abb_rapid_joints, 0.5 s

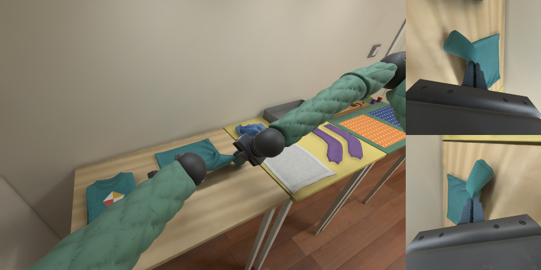R joints 129 37 -119 125 -108 76 -11, 718 -120 950, 62 -17 -76, -78 -23 -58, 3. L joints 130 42 -125 119 -106 51 -45, 783 127 951, 62 -17 -77, 56 -59 58, 3. Torso joints 448. Base. Camera 384 352 1464, 61 -52 -60, -65 -76 1
T_ROB_R: MoveAbsJ [128.8,36.6,-119.3,125.2,-108.3,76.2,-10.8], vmax, fine, tool0;
T_ROB_R: g_MoveTo 3.4;
T_ROB_L: MoveAbsJ [130.4,41.7,-125.0,119.2,-106.2,50.6,-45.3], vmax, fine, tool0;
T_ROB_L: g_MoveTo 3.5;
Set_torso [448.1];
Set_base [0.0,0.0,0.0];

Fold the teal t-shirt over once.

T_ROB_R: MoveAbsJ [128.3,35.7,-120.7,129.6,-113.8,77.4,-4.5], vmax, fine, tool0;
T_ROB_R: g_MoveTo 1.4;
T_ROB_L: MoveAbsJ [129.2,44.0,-125.5,124.2,-115.6,51.0,-38.4], vmax, fine, tool0;
T_ROB_L: g_MoveTo 1.1;
Set_base [0.1,0.0,0.0];
